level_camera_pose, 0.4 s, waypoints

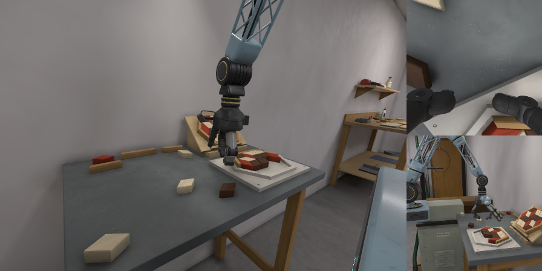R 86 224 586, -1 100 1, -12 -1 99, 41, tips 0 -33 158, 30 124 157, 0 31 160, -30 124 157. Base. Camera 295, 2 24 97, 100 -7 0
R521556397499600501488499599041t500500500i500500500m500500500r500500500 B500500500

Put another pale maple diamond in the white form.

R491560374499600501461499592040i500500501m500499500
